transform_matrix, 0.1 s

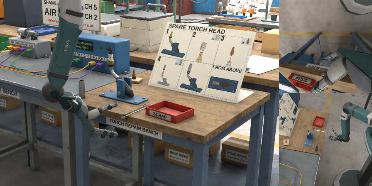R 357 -373 2, 58 -81 -1, 10 8 -99, 96, tips 15 -12 123, 23 101 126, 7 106 125. Base. Camera -988 -1070 582, 87 39 -30, 41 -91 1
matrix: -0.807 0.096 0.583 0.357 -0.578 0.075 -0.812 -0.373 -0.122 -0.993 -0.005 0.002; gripper: 0.096; thumb: 0.015 -0.012 0.123; index: 0.023 0.101 0.126; middle: 0.007 0.106 0.125
base: 0.000 0.000 0.000

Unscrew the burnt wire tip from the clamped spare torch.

matrix: -0.812 0.099 0.576 0.357 -0.570 0.083 -0.817 -0.374 -0.129 -0.992 -0.011 0.003; thumb: 0.015 -0.009 0.124; index: 0.024 0.103 0.126; middle: 0.007 0.105 0.125
